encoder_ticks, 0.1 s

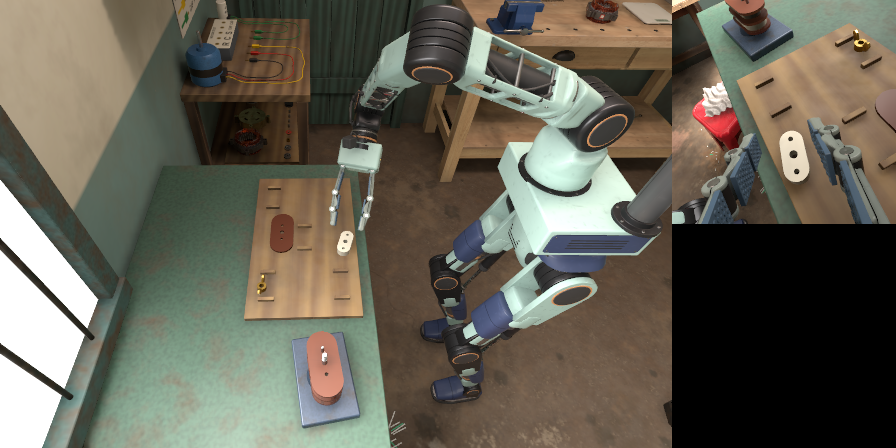R joints -12 63 -47 114 -90 -90 -166, 467 11 95, 18 73 -66, 97 -25 -2, 54. Torso joints 412. Base. Camera 533 640 814, -4 -65 -76, -100 2 3
1908,2764,1508,3340,1019,1024,164,54,412,0,0,2048

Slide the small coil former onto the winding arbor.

1937,2773,1508,3336,1016,1017,150,54,412,0,0,2048
